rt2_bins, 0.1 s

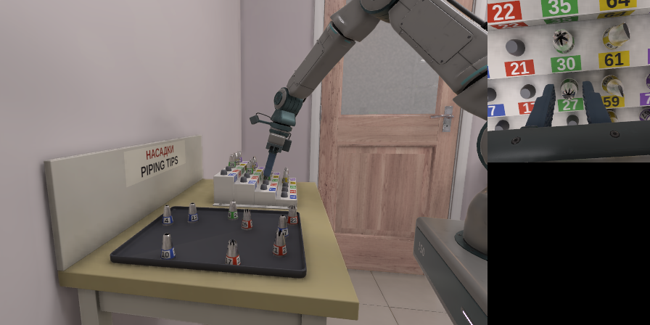R 529 -337 71, 26 5 -96, 14 -99 -1, 33. Camera 336 484 233, 31 -94 -16, -95 -32 -1

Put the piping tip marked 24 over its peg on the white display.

0 128 134 141 128 128 128 180
